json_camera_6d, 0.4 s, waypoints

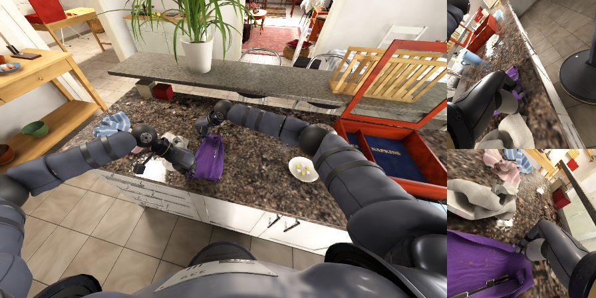R -95 -55 721, -1 62 79, -84 -43 33, 0, tips 8 47 122, 19 38 120, 6 45 62, -10 44 56, -22 42 51. L -141 101 596, 0 62 79, -99 -9 7, 0, tips 16 -41 123, 17 -54 124, 6 -45 63, -10 -43 56, -22 -42 51. Base. Head -6 52. Camera 546, 0 -62 -78
{"right": {"position": [-0.095, -0.055, 0.721], "rotation": [-0.537, 0.660, -0.526, -0.844, -0.425, 0.327], "gripper": 0.000, "thumb": [0.008, 0.047, 0.122], "index": [0.019, 0.038, 0.120], "middle": [0.006, 0.045, 0.062], "ring": [-0.010, 0.044, 0.056], "little": [-0.022, 0.042, 0.051]}, "left": {"position": [-0.141, 0.101, 0.596], "rotation": [-0.115, 0.783, -0.611, -0.993, -0.089, 0.073], "gripper": 0.000, "thumb": [0.016, -0.041, 0.123], "index": [0.017, -0.054, 0.124], "middle": [0.006, -0.045, 0.063], "ring": [-0.010, -0.043, 0.056], "little": [-0.022, -0.042, 0.051]}, "base": [0.000, 0.000, 0.000], "head": [-0.099, 0.902]}

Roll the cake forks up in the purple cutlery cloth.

{"right": {"position": [-0.091, -0.062, 0.713], "rotation": [-0.536, 0.661, -0.525, -0.844, -0.426, 0.326], "gripper": 0.001, "thumb": [0.018, 0.067, 0.112], "index": [0.023, 0.023, 0.111], "middle": [0.006, 0.045, 0.063], "ring": [-0.010, 0.044, 0.056], "little": [-0.021, 0.041, 0.051]}, "left": {"position": [-0.137, 0.095, 0.586], "rotation": [-0.115, 0.779, -0.616, -0.993, -0.081, 0.083], "gripper": 0.000, "thumb": [0.019, -0.063, 0.113], "index": [0.022, -0.031, 0.113], "middle": [0.006, -0.045, 0.063], "ring": [-0.010, -0.044, 0.056], "little": [-0.022, -0.042, 0.051]}, "base": [0.000, 0.000, 0.000], "head": [-0.093, 0.902]}
